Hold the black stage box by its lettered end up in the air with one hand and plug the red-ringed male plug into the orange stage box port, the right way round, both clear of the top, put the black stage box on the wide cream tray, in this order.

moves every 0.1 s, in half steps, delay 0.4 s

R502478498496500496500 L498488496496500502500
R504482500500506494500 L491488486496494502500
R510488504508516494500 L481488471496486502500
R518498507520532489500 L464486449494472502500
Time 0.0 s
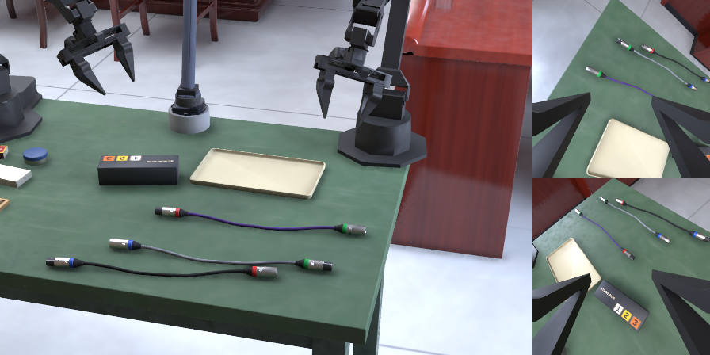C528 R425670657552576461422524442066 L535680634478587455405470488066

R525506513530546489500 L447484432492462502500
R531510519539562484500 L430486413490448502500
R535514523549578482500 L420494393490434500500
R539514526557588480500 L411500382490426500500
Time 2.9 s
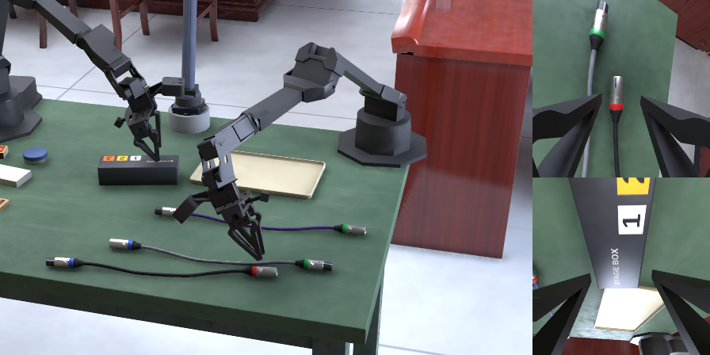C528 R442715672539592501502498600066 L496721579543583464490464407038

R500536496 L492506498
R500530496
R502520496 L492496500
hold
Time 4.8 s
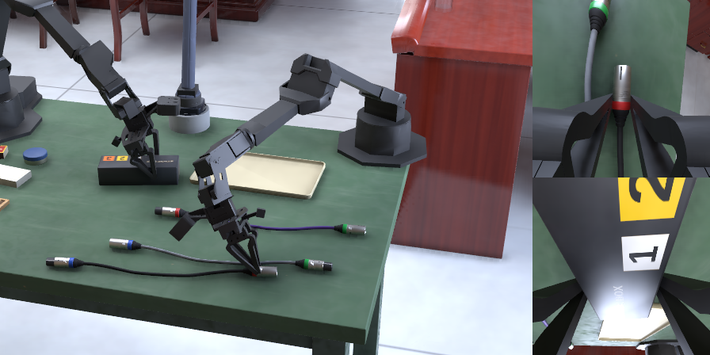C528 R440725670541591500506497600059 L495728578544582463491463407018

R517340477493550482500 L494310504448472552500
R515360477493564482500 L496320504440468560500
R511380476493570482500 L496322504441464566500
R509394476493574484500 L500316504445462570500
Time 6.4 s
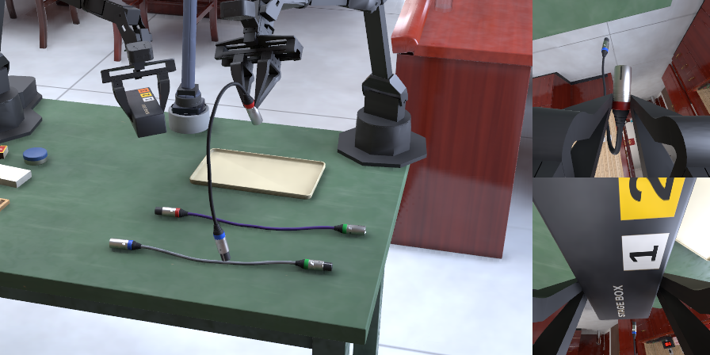C528 R438689661519590462597488519059 L492646583486566426591478464018

R493428474498574490500 L460472686572476545500
R491434474498568492500 L462476686574472539500
R491440476496556492500 L465478684573466529500
R491446478496546492500 L469486679573460519500
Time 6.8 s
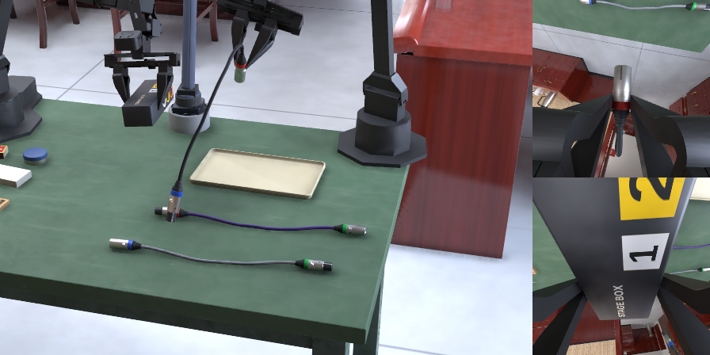C528 R437683657502591459596487476059 L487638603468575442595522476018

R491452482494532492500 L476512657568454505500
L481552627564450487500
L488588597555446482500
L491614572545440486500
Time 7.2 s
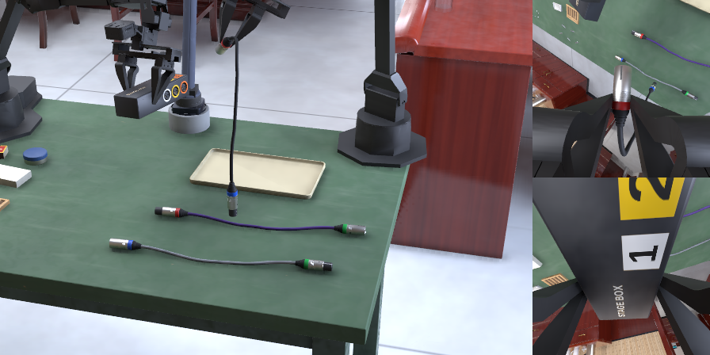C528 R436678655489592462581487443059 L480639630460587471589544509018

L486624557532442497500
L478610549514450509500
L470582545503466514500
L460558540498482510500
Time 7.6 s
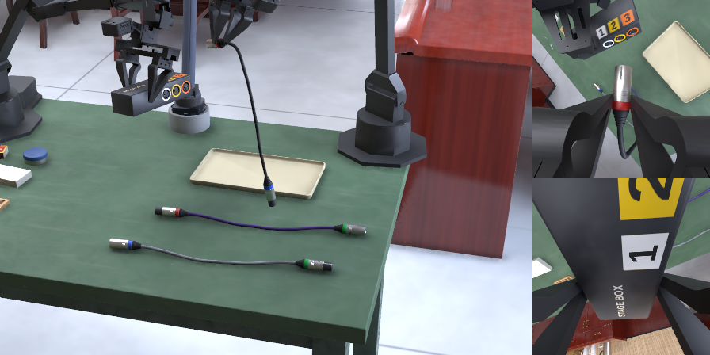C528 R435677654485592463575487436059 L477653650473596496580525554018

L463532532
L475510521
hold
hold
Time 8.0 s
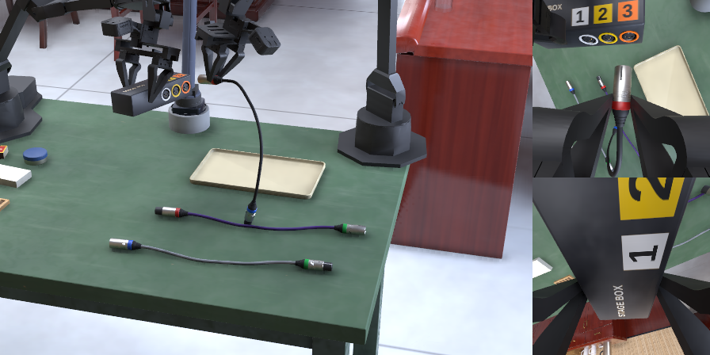C528 R435677654485592463575487436059 L473670656472596497566521572018

hold
hold
hold
hold
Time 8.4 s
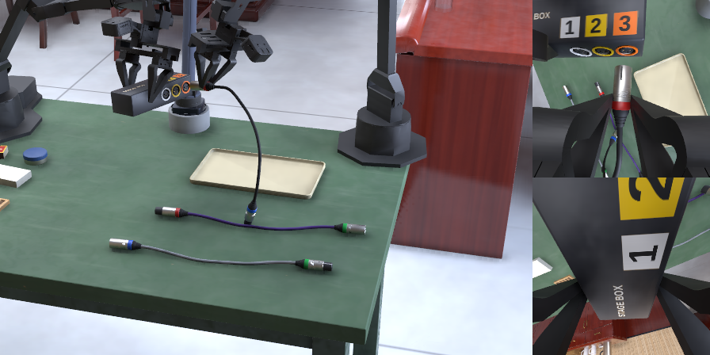C528 R435677654485592463575487436059 L469674659471596496565522573018

hold
hold
hold
hold
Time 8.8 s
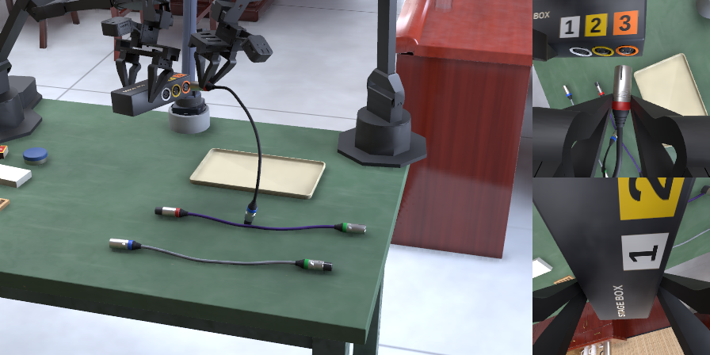C528 R435677654485592463575487436059 L469674659471596496565522573018

hold
hold
hold
hold
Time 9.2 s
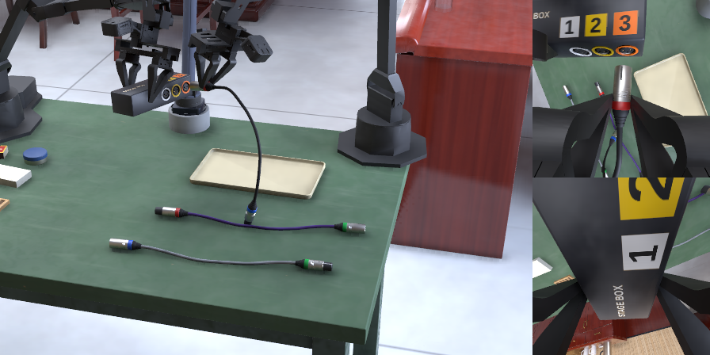C528 R435676654485592463575487436059 L469674659471596496565522573018

hold
hold
hold
hold
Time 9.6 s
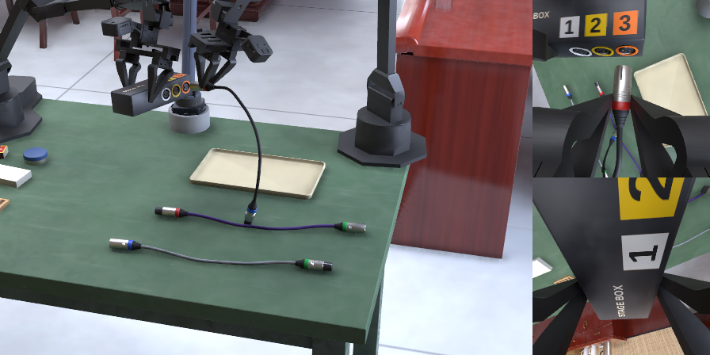C528 R435676654485592463575486436059 L469674659471596496565522573018

hold
hold
hold
hold
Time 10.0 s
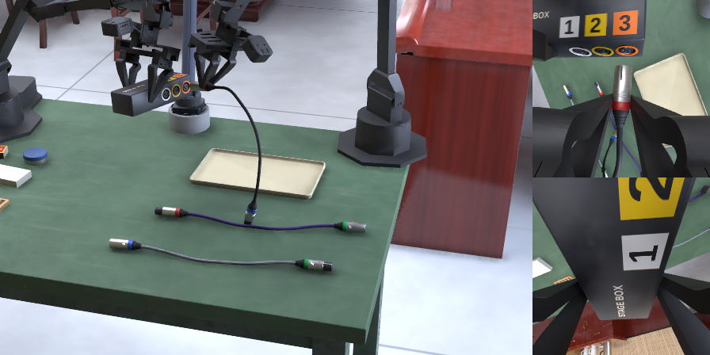C528 R435676654485592463575486436059 L469674659471596496565522573018

hold
hold
hold
hold
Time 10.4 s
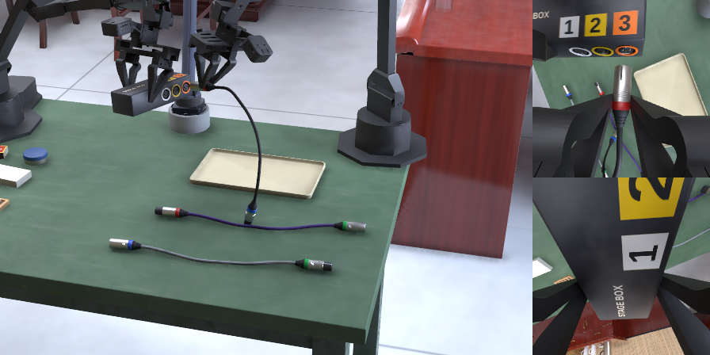C528 R435676654485592463575486436059 L469674659471596496565522573018

hold
hold
hold
hold
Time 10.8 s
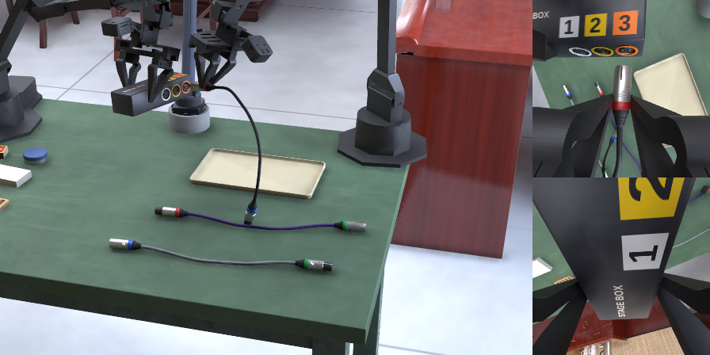C528 R435676654485592463575486436059 L469674659471596496565522573018

hold
hold
hold
hold
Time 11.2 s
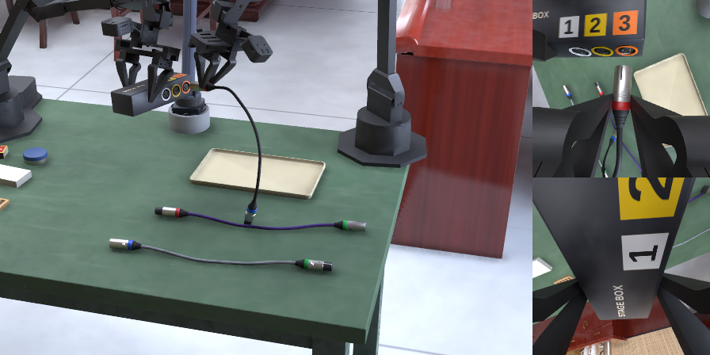C528 R435676654485592463575486436059 L469674659471596496565522573018

hold
hold
hold
hold
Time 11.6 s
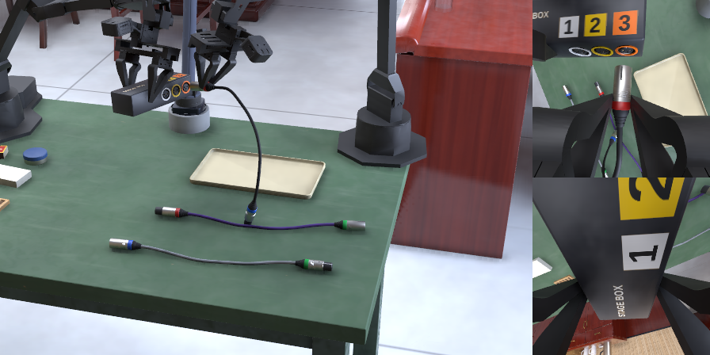C528 R435676654485592463575486436059 L469674659471596496565522573018

hold
hold
hold
hold
hold
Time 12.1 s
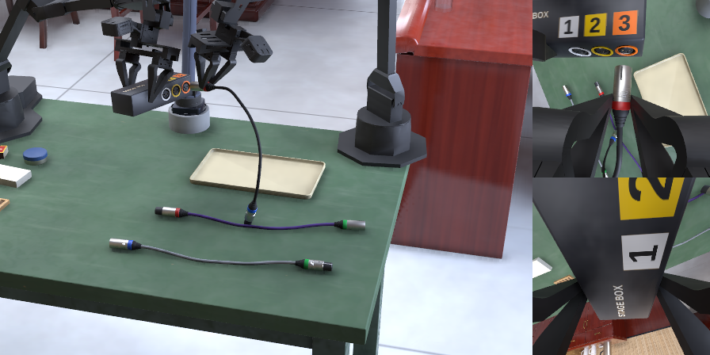C528 R435676653485592463575486436059 L469674659471596496565522573018

hold
hold
hold
hold
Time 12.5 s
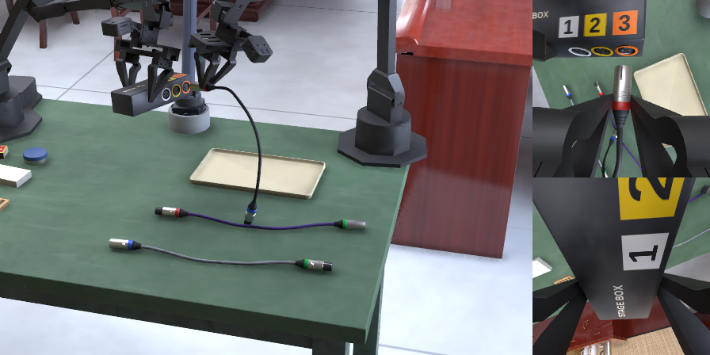C528 R435676653485592463575486436059 L469674659471596496565522573018

hold
hold
hold
hold
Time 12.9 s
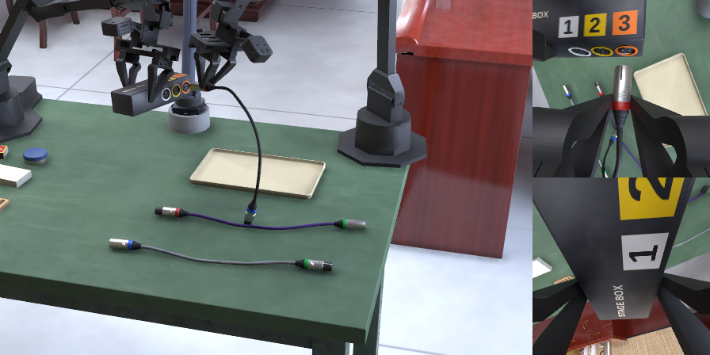C528 R435676653485592463575486436059 L469674659471596496565522573018

hold
hold
hold
hold
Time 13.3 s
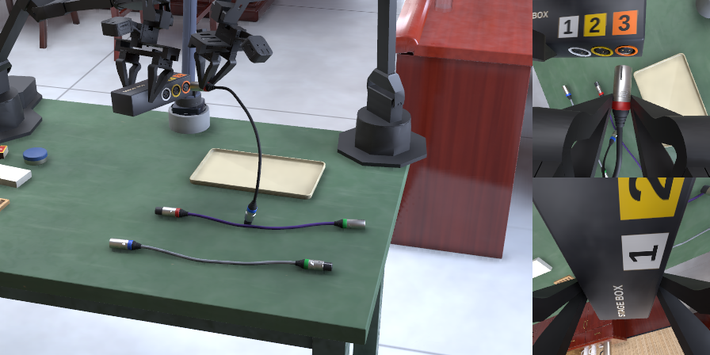C528 R435676653485592463575486436059 L469674659471596496565522573018

hold
hold
hold
hold
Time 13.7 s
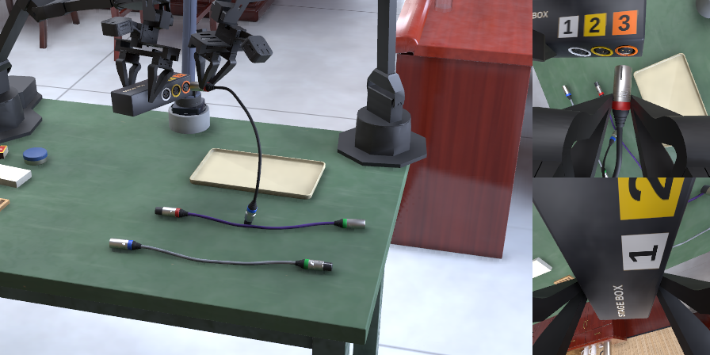C528 R435676653485592463575486436059 L469674659471596496565522573018

hold
hold
hold
hold
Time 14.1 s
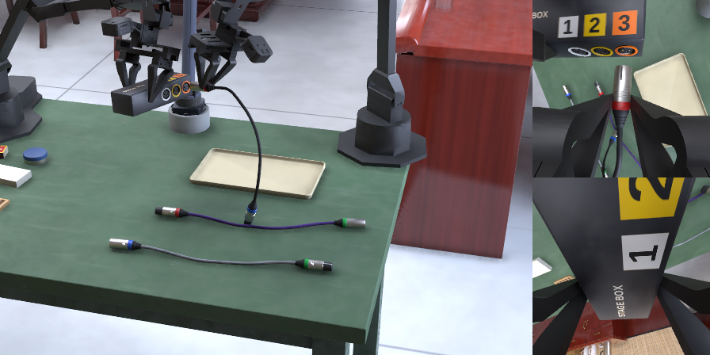C528 R435676653485592463575486436059 L469674659471596496565522573018

hold
L496488504492500502500
L494486508486502503500
L485486513
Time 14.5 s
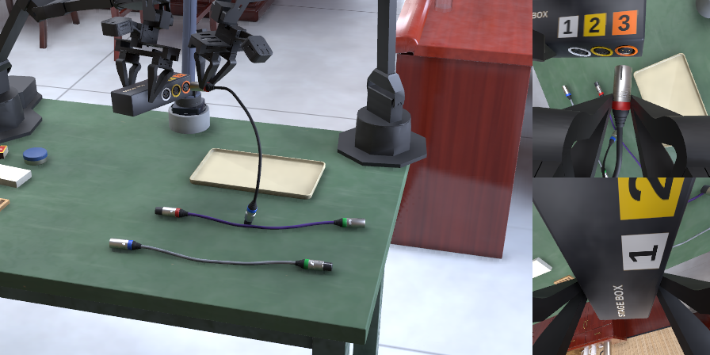C528 R435676653485592463575486436059 L469674659472596496565522573018

L475486517490502504500
L477484513
L480486509
hold
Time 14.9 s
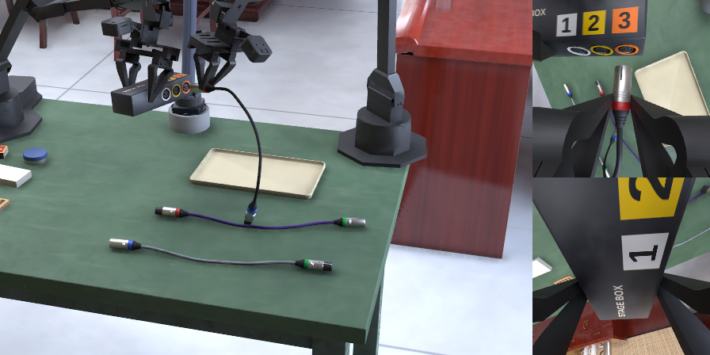C528 R435676653485592463575486436059 L469675659473596493565524572018

hold
hold
L490482502496502504500
L490484504496504502500
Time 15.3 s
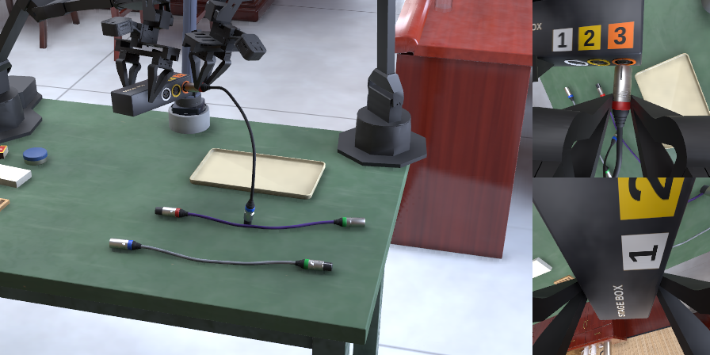C528 R435676653485592463575486436059 L467675662473596491566525571018

L488484508
L486484511498502504500
L486482511
L486480511
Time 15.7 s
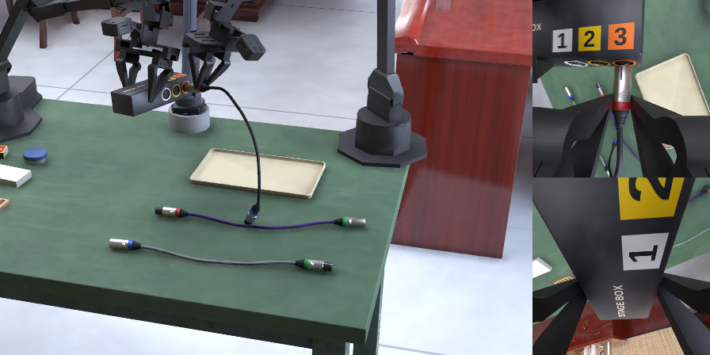C528 R435676653485592463575486436059 L466675661473596491566525571018

L484478511500502506500
L485476513
L487474513500504508500
L489470512500504510500
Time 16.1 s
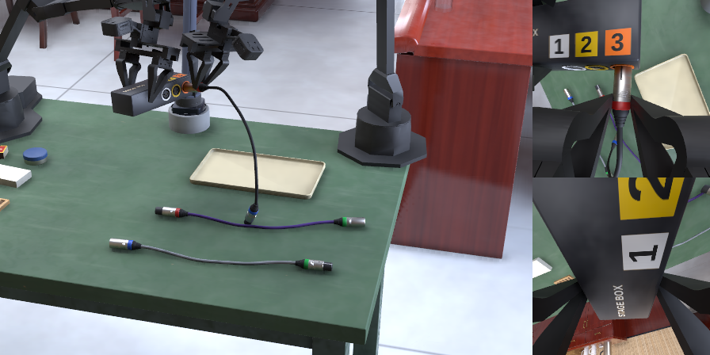C528 R435676653485592463575486436059 L466676663474596491566525571018

L491472512505504514500
L492476512507504520500
L494482510511504524500
L496486512513502525500
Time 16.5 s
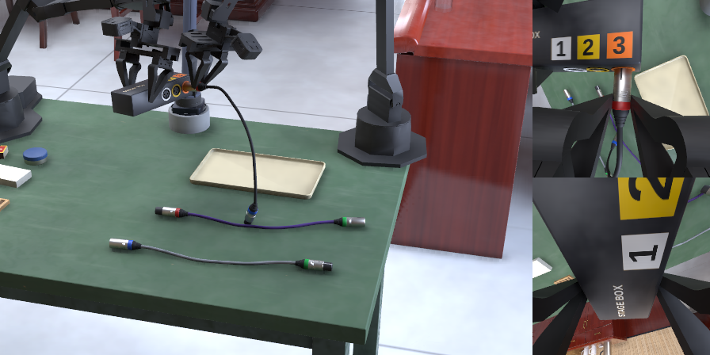C528 R435676654485592463575486436059 L465675663474596492566524571018

L496486512509502522500
L496482510
hold
hold
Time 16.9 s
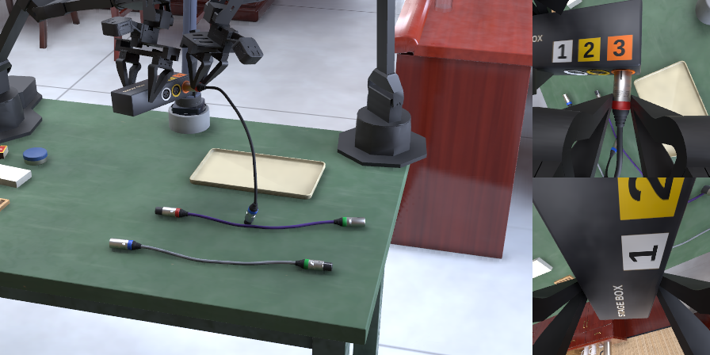C528 R435676654485592463575487436059 L465676663468595497566524571018

R498466492 L496476512
R500464490492504490500 L487476527500502510500
R502460488492506488500 L478476545503502514500
R503460484489508486500 L468476559505502516500
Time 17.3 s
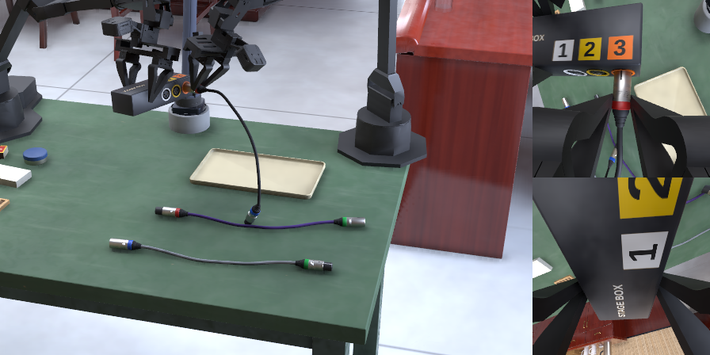C528 R435676654485592463575487436059 L465677664463593500564525572018

R503458480487508485500 L459476574505502518500
R505460478487510483500 L455476584505502520500
R507462478 L450474590505502522500
R511462482487510481500 L452472590503502524500
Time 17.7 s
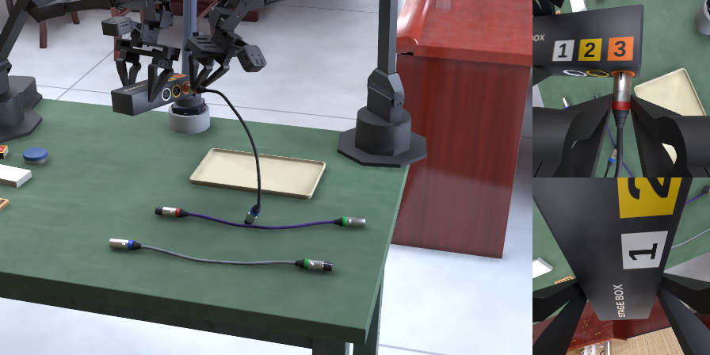C528 R435676654485592463575487435059 L464677664462593500563526573018

R513464485487508483490 L454470588503502524500
R518466491487506483490 L457470584501504522500
R518466495489506482490 L459466580501506518500
R520468497489506482490 L459466576505506516500
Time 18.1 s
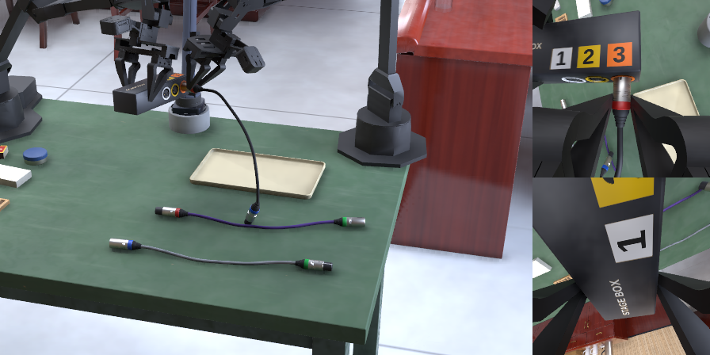C528 R435675652485591462574485434063 L461678668458591499556527578018

R520468499 L459468576509504516500
L461468574
hold
hold
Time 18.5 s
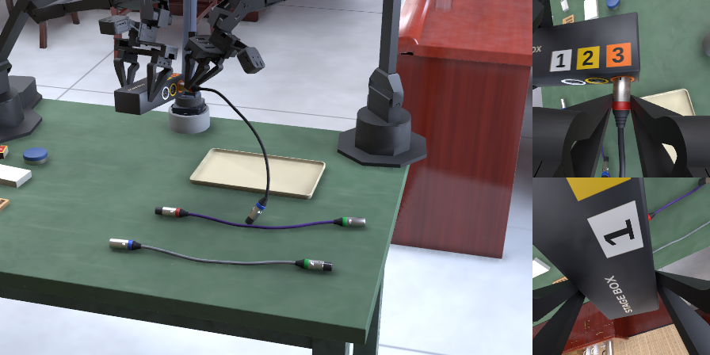C528 R435675652486591462574484434065 L460679670455589496551529581018

hold
hold
R520464497489506480500 L465466564495504516500
R520458495 L466466559489496516500
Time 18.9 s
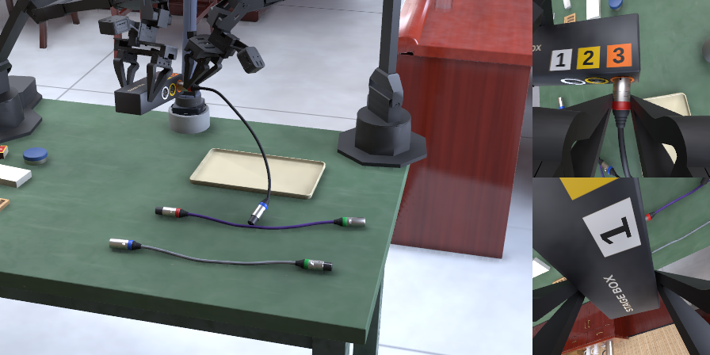C528 R435675651486591462574484434066 L460679671455589496547528584018

R522458495487508479500 L460468558491500516500
R524458497 L456468560499510516500
L459468566503510516500
L463468570503506516500
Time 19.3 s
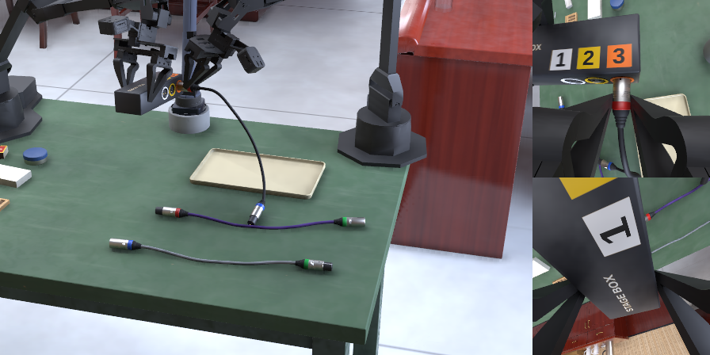C528 R435675651486591462574484434066 L460679670455589494545529585018

L465466566501506516500
R522466501 L465466564501510516500
hold
hold
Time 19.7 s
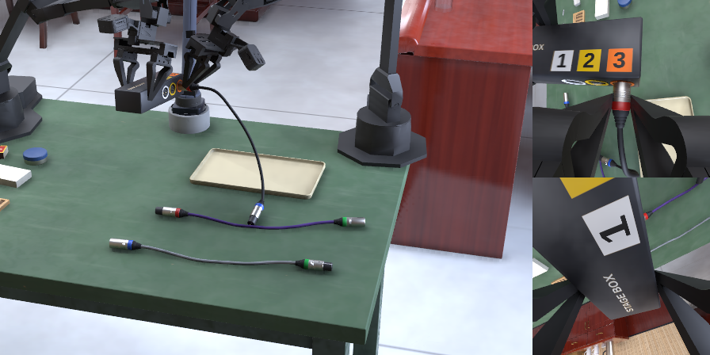C528 R435674651487591461573482434066 L459679670454588489541532585018

R516460499489498484500 L472468547501510514500
R508454500490490490500 L479470529500506512500
R504454500492476496500 L489472514498502510500
R494456504494466504500 L498472500498500508500
R490454506496460506500 L506474492496498506500
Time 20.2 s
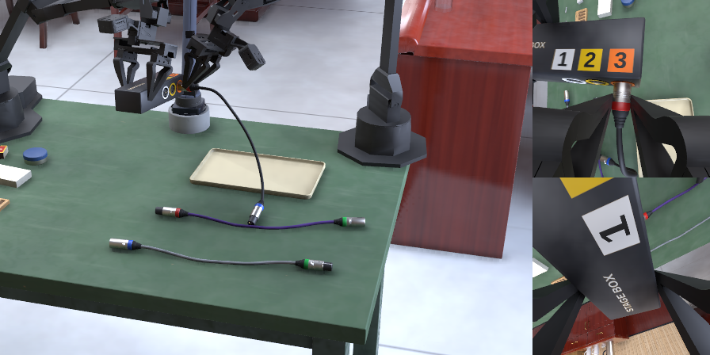C528 R435674651487591461573482434066 L459679670454588487538533586018

R486454503496464506490 L509474486496498504500
R486452501496474502490
R486452501494486498490
R486452501494494494490 L507472484
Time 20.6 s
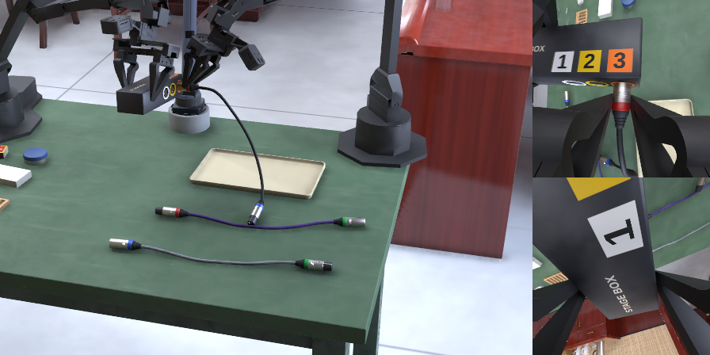C528 R436675650488591459580484442064 L459679670453587487538533586018

R486450499494498492490
R486450499494500494490
L507472484496496506500
hold
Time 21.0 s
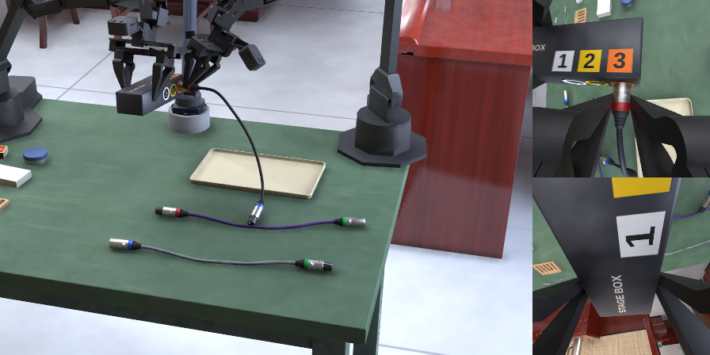C528 R436675651490591459589490456060 L459679671454588488539533586018

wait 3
R500472496509500486500 L512486490498502506500
R510494498527502477500 L516504497498506506500
R522522499543508468500 L524530497500512506500
R528546503552514462500 L530554497500516504500
R534568511558520458500 L538582498502522504500
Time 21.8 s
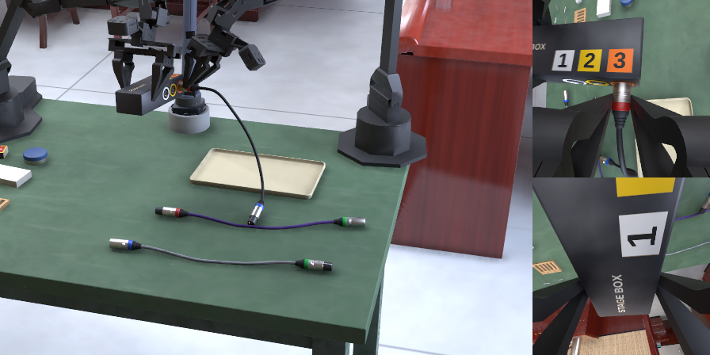C528 R436675651490591459589490456059 L459679671454588488539533586018

R541582516560526455500 L548604498504530502500
R551586520560534453500 L558606498508536502500
R559574524560538449500 L568594497510540500500
R563542523556542446500 L572574495510540500500
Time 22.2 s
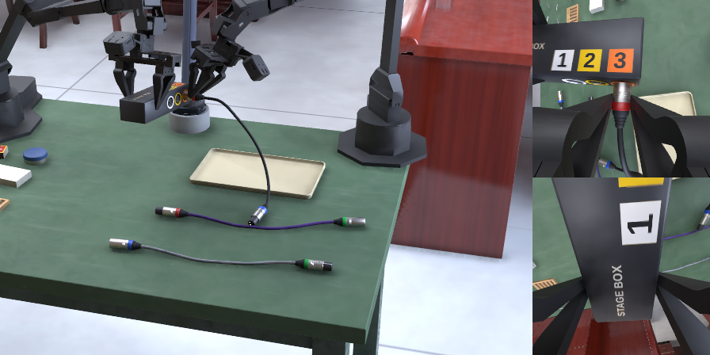C528 R438681652499598479587491452060 L462686670454588491544531584018

R565508525550544442500 L574552493510540500500
R569488529536544452500 L572538491510540500500
R571476533523546465500 L570526489510542500500
R573462533511546478500 L565512485508542500500
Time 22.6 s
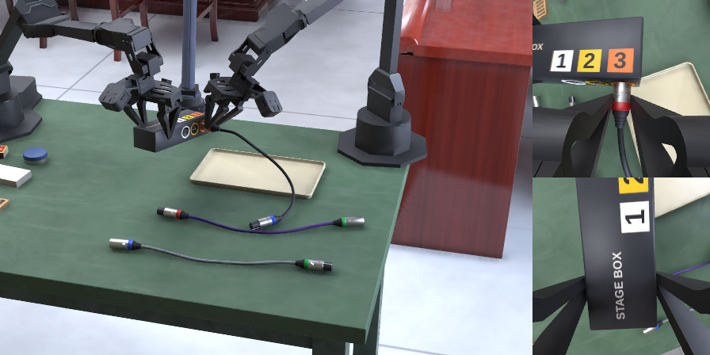C528 R446700656522596515575493434059 L473705669455589504563528572018

R573454535503546484500 L561502481506544502500
R575448535501546486500 L559498480504542502500
R575446535501546486500 L557496480504544502500
R575456535502546488500 L553494480504542500500
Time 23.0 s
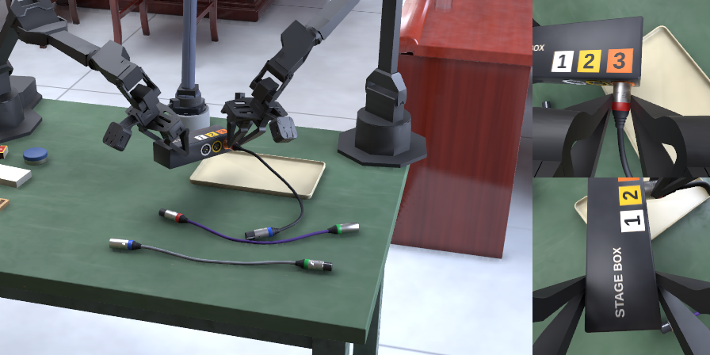C528 R454707660543586527558496419060 L484711668459589517577525558018

R575464533504546490500 L551494478506542500500
R579460531502546488500 L549496480506542500500
R585456531501546486500 L549498480506544502500
R589464528501544486500 L549508482504544500500
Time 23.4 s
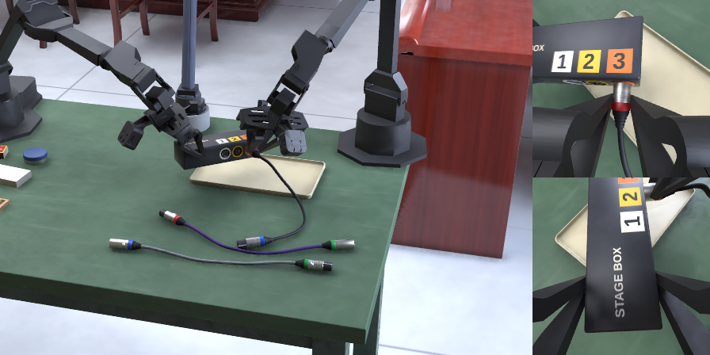C528 R464710666550584520536500407059 L495714666466589530590522538018

R587476526501542486500 L547518482504542500500
R571494519500532488500 L538534488504532500500
R549512512498522490500 L526548495502520500500
R530514505 L512548498
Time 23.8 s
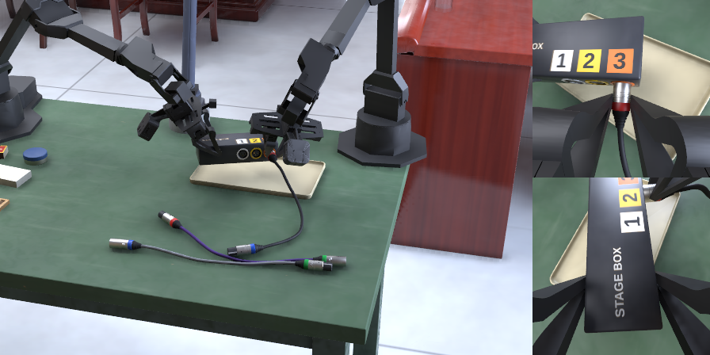C528 R475712672554584508508505400059 L505715664477588543597519513018

R520510501496504492500 L504542500500502502500
R514502499 L500530500
R512494500498500494500 L498520500500500502500
R512486500
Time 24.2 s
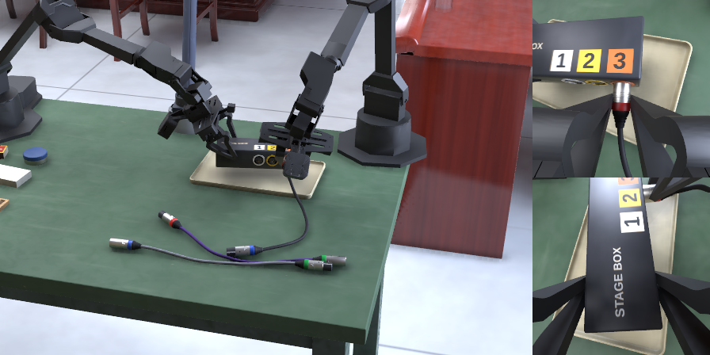C528 R483717676555584501491507401059 L511720663486587548598518497018

R512482500
hold
hold
hold
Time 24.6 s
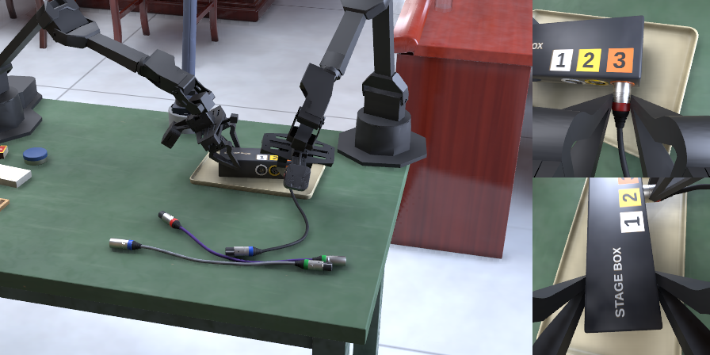C528 R484723676555584500490507401060 L512725663486586549598518496018

hold
hold
hold
hold
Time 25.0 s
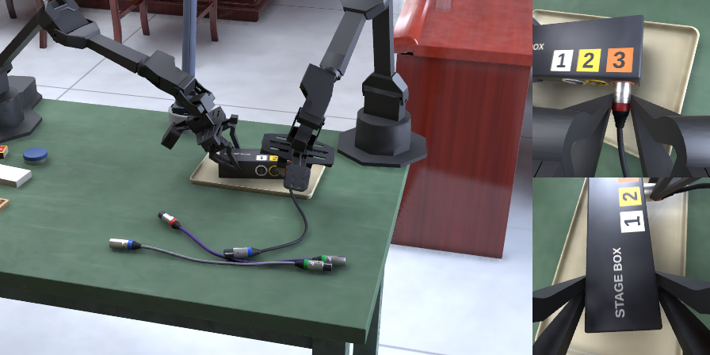C528 R484723676555584500490507401059 L512725663486586549598518496018

R512472498498498494510 L498500500498500502522
R512462498 L498490498
R506444496 L500468494496500502500
R500418494 L504446490494498504500
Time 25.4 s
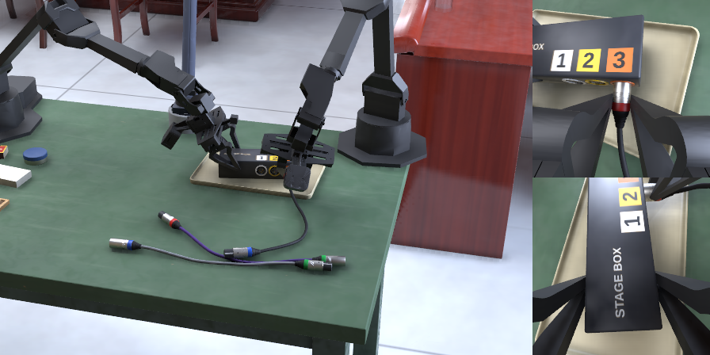C528 R484723676555584500490507401059 L512725663486586549598519496018

R492384492 L507418484
R488344489 L511400478492496504500
R480322491 L511388470
R474322491 L507386466
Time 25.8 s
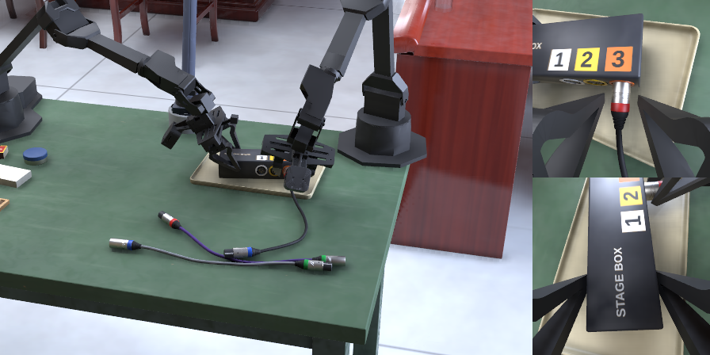C528 R484723676554584501490507401066 L512726664486586549598518496040

R474336491493500486500 L502400462494498502500
R480354491493500486500 L499416466
R488386492 L499442474
R496410492494502488500 L497460482
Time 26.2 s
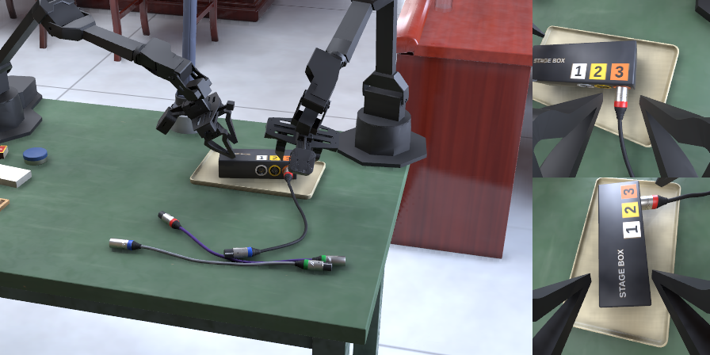C528 R481713677553585502491508401066 L514714663486586548598518496040

hold
hold
R497446484494504490474 L501486476490506502490
R489454472496508490500 L506490460486518503500
